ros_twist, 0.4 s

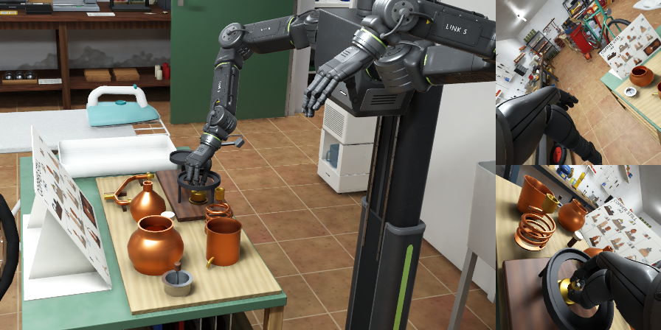R 436 -167 79, 7 6 -100, 82 57 9, 9, tips 13 27 104, 20 49 106, 4 49 104, -9 35 47, -18 35 42. L 353 446 506, 0 0 -100, -100 0 0, 81, tips 13 10 103, 18 -89 104, 3 -90 105, -11 -90 102, -24 -88 86. Base. Camera 870 1462 856, -31 -87 -39, -95 31 6

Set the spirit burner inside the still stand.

right_twist: {linear: {x: -0.001, y: -0.001, z: -0.017}, angular: {x: 0.00, y: 0.00, z: 0.00}}
right_gripper: {position: 0.000}
right_thumb: {thumb_x: 0.000, thumb_y: 0.000, thumb_z: 0.000}
right_index: {index_x: 0.000, index_y: 0.000, index_z: 0.000}
right_middle: {middle_x: 0.002, middle_y: 0.002, middle_z: 0.003}
right_ring: {ring_x: 0.000, ring_y: 0.000, ring_z: 0.000}
right_little: {little_x: 0.000, little_y: 0.000, little_z: 0.000}
left_twist: {linear: {x: 0.000, y: 0.000, z: 0.000}, angular: {x: 0.00, y: 0.00, z: 0.00}}
left_gripper: {position: 0.081}
left_thumb: {thumb_x: 0.000, thumb_y: 0.000, thumb_z: 0.000}
left_index: {index_x: 0.000, index_y: 0.000, index_z: 0.000}
left_middle: {middle_x: 0.000, middle_y: 0.000, middle_z: 0.000}
left_ring: {ring_x: 0.000, ring_y: 0.000, ring_z: 0.000}
left_little: {little_x: 0.000, little_y: 0.000, little_z: 0.000}
cmd_vel: {linear: {x: 0.000, y: 0.000}, angular: {z: 0.000}}
